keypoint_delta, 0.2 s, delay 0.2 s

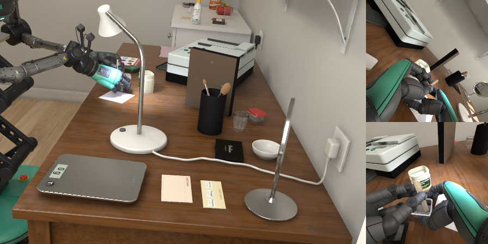R -190 510 1435, 23 71 67, 95 -2 -31, 32, tips 15 21 124, 24 67 125, 7 68 125, -10 43 56, -22 42 51. L -206 439 1438, 50 10 -86, -86 -6 -51, 0, tips 15 -42 124, 24 -54 125, 6 -54 125, -11 -43 56, -22 -42 51. Base. Camera 529, 4 41 91, 100 -9 0

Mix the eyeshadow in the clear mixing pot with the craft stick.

R500500500514500495486501504t501521495i499490497m499490497r500499501l500500500 L505499506501502501501502501t501484494i498505497m500508496r500500500l500500500
